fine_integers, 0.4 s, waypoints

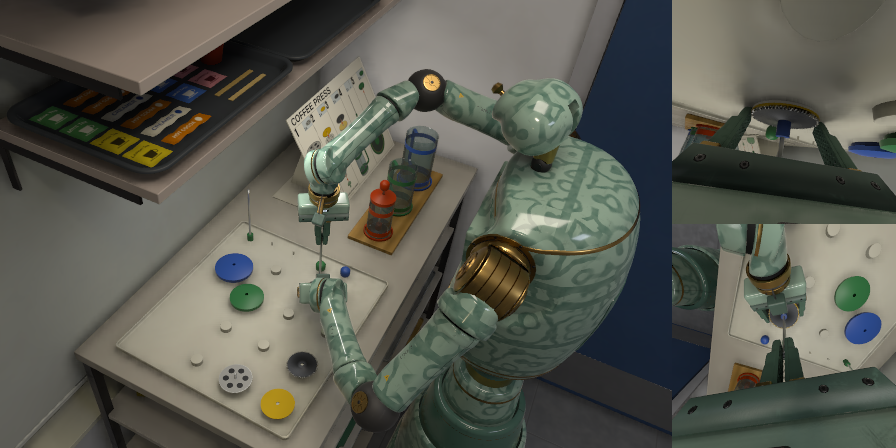R 451 83 205, 0 -2 -100, 83 55 -1, 5. L 450 78 22, 38 -60 -71, 85 53 1, 86. Base. Camera 5 1010 1165, 30 -68 -66, -89 -46 6
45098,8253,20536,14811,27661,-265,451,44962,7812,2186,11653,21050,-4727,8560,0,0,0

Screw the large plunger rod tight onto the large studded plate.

45110,8273,20369,14695,27697,-254,2413,44944,7821,2203,11751,21053,-4782,8307,17,-2,-3
